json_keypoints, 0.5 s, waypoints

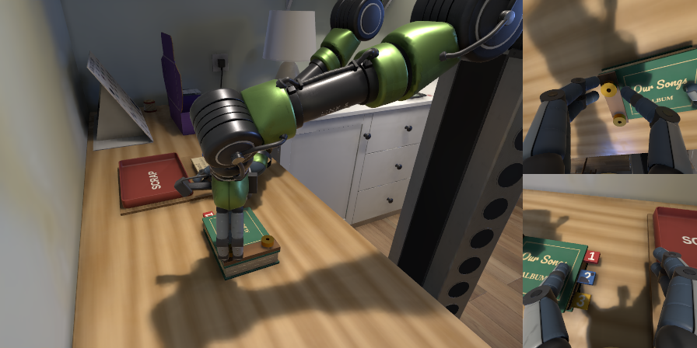R 545 40 52, 76 34 -56, 46 -88 9, 119, tips 0 -69 145, 12 68 147, -12 68 147. L 521 223 64, 1 8 -100, -12 -99 -8, 30, tips 0 24 145, 12 -23 147, -12 -22 146. Base. Camera 543 636 423, -15 -87 -47, -99 16 2
{"right": {"points": [453.9, -0.9, 119.2, 512.6, 101.2, 46.0, 576.8, -21.7, 58.4], "thumb": [0.0, -68.8, 145.4], "index": [11.5, 67.6, 146.6], "middle": [-11.5, 67.6, 146.6]}, "left": {"points": [519.5, 213.8, 184.1, 518.1, 199.0, 62.5, 524.1, 248.0, 66.5], "thumb": [0.0, 24.1, 144.8], "index": [11.5, -22.6, 146.6], "middle": [-11.5, -22.5, 146.4]}, "base": [0.0, 0.0, 0.000]}

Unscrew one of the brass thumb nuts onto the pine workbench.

{"right": {"points": [451.5, 0.1, 111.2, 511.0, 97.3, 33.0, 574.6, -22.6, 52.6], "thumb": [0.0, -66.5, 146.2], "index": [11.5, 67.7, 146.5], "middle": [-11.5, 67.7, 146.5]}, "left": {"points": [510.8, 222.4, 183.9, 495.4, 219.3, 62.4, 543.7, 229.2, 66.1], "thumb": [0.0, 24.1, 145.9], "index": [11.5, -22.6, 146.7], "middle": [-11.5, -22.8, 146.4]}, "base": [0.6, -0.3, 0.000]}
